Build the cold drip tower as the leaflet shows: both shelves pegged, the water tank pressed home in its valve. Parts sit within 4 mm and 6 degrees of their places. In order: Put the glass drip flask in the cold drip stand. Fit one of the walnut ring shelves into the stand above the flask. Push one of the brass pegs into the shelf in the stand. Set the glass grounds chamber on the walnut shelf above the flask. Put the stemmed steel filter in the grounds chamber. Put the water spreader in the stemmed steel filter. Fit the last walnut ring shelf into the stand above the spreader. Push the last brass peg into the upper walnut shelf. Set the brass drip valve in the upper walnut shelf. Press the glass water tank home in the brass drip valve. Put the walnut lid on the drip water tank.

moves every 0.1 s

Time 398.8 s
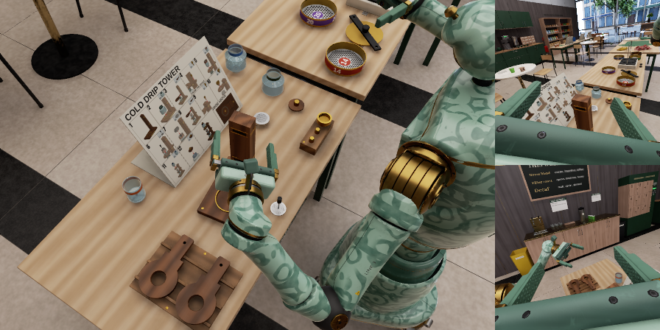C556 R555626433419507441441495581110e619677509 L496672381498512599594535498110e542718304

hold
B501503500
B502512500
R499500499 L499500499 B505524500
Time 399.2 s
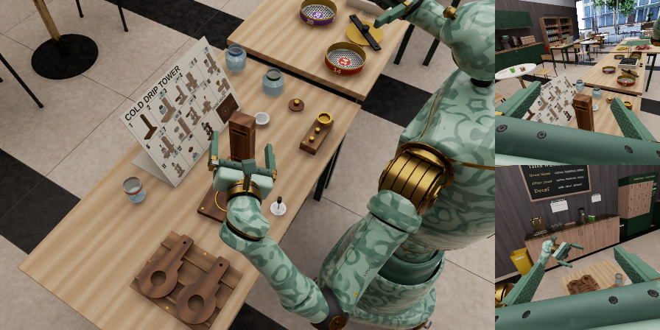C556 R554626431419506441441495581110e617677507 L494671380498512599594535498110e540718302

B507535500
B509543500
B510549499
B511553499
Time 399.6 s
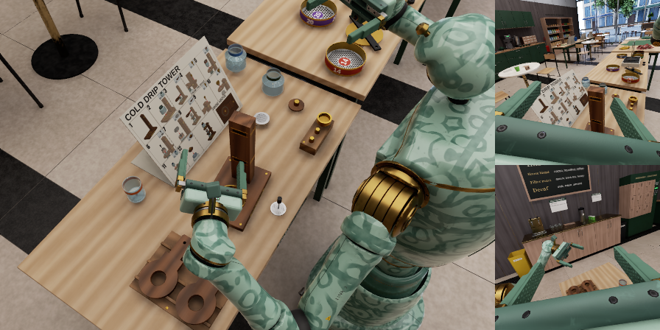C556 R537626419419507441441495581110e602677496 L478672368498512599594535498110e525718292

B511554500
B511551500
B509546500
B508538500
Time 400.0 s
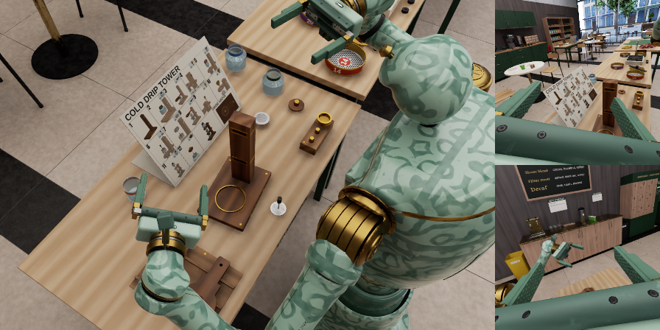C556 R519627405419507441441495581110e584677483 L459672354498512599594535498110e507718278

B506528500
B503517500
hold
hold
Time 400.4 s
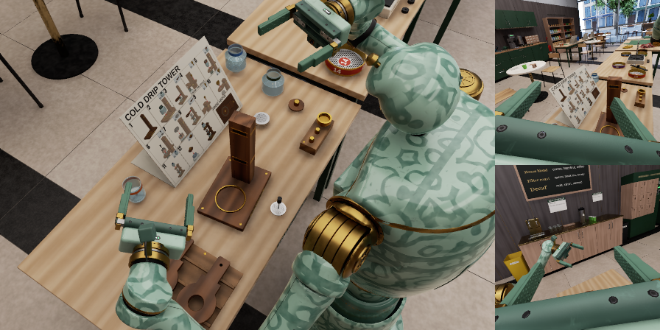C556 R514626401419507441441495581110e578677478 L455672350498512599594535498110e500718273

hold
hold
hold
hold
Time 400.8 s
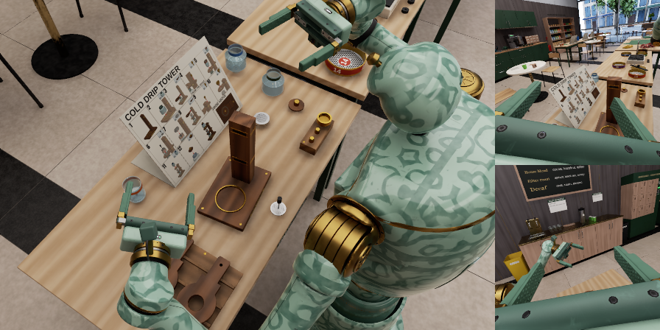C556 R514627402419507441441495581110e578677478 L455672350498512599594535498110e501718273

hold
hold
hold
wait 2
R500503500501499500500
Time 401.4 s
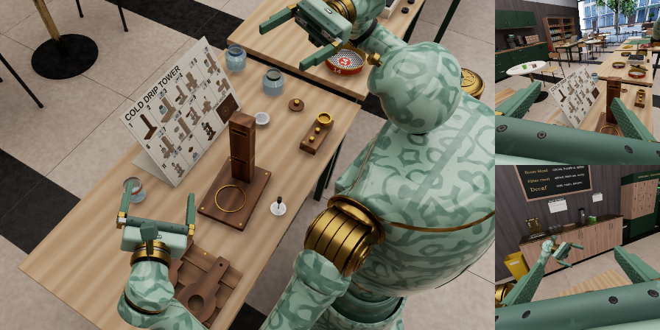C556 R514626402419507441441495581110e578677478 L455672350498512599594535498110e501718273

R498507501501497499500e504504502
R497510502502495499500e507504504
R496513503502493499500e508507505
R495517503501492499500e510510505
